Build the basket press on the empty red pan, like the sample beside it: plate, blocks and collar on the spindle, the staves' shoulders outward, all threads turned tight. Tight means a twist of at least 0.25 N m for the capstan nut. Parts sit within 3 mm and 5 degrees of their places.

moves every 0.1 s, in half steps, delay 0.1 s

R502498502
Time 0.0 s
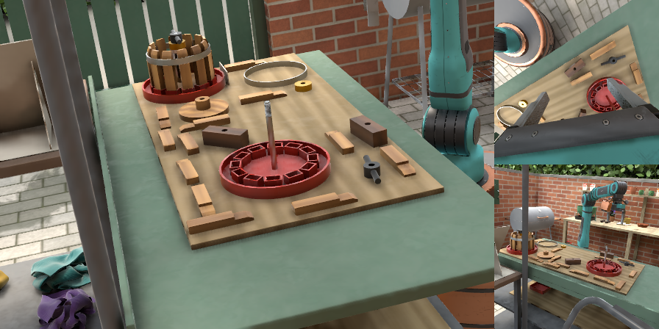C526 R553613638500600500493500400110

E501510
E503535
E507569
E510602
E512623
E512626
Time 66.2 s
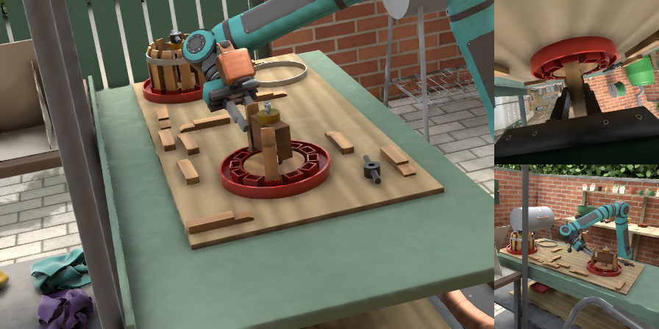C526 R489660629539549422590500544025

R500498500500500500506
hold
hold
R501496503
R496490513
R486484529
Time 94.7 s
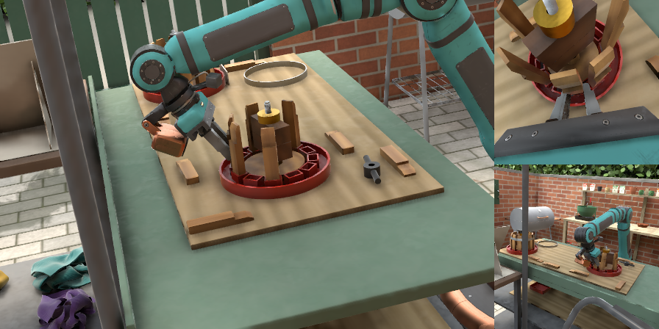C526 R477667613556583496494500400025

hold
hold
R502498502500500500510
R502498502500500500506
hold
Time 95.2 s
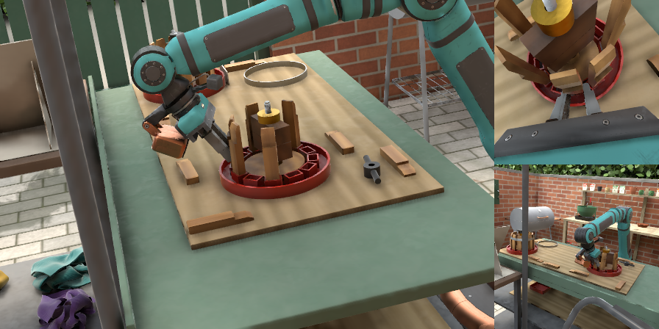C526 R477668613556583496494500400029

hold
hold
R496488502
R488476505
R473460518506506506500
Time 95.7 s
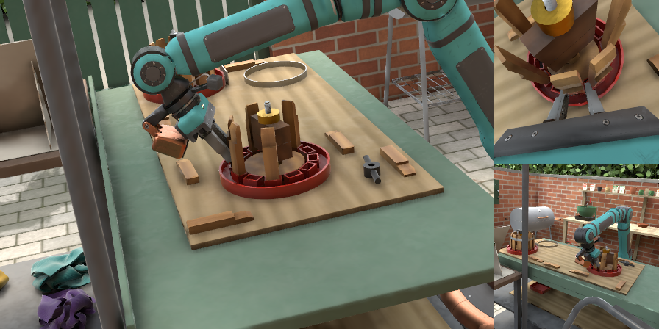C526 R477668613556583497494500400031

R458448537515514513509
R446448566528528524500
R442456593539538533500
R442470614547548540500
R442480625551552544500
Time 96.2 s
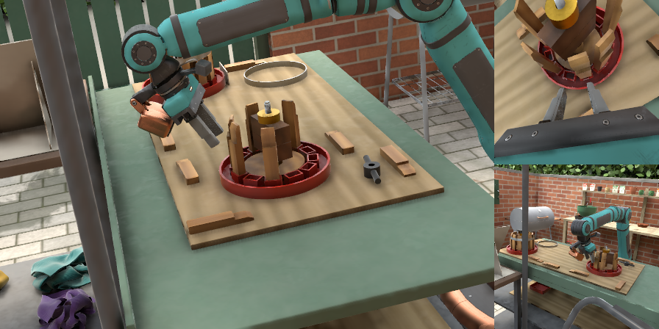C526 R469660621547588500482510402040

R441488633553554546500
R440494638553554547500
R438500643553554548500
R436502646551554549500
R436504650550554553500
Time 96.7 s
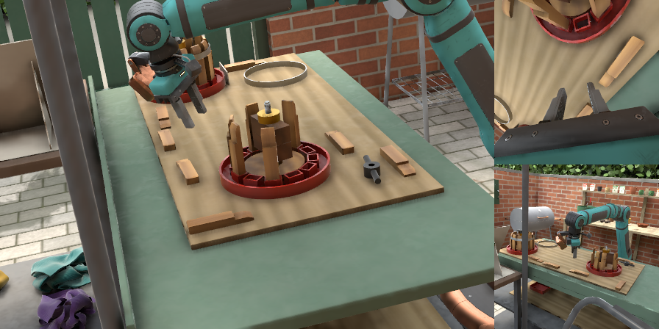C526 R458658646524595519444530423040

R434506655549552552500
R433510659549550556500
R431514663547548557500
R429522663545544557500
R433528661542540556500
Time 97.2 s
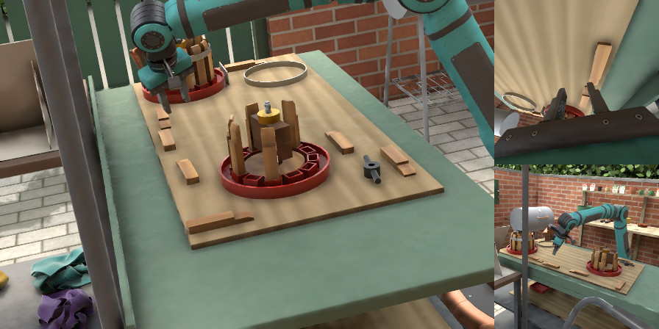C526 R445660675503589545413524457040

R440534642535532548500
R452540617527524540500
R467540578520514528500
R484536546
R494526519
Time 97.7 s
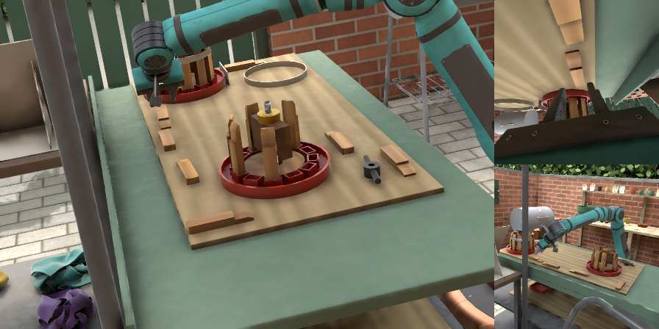C526 R433666701489576564402503481040

R499514506
hold
hold
hold
hold
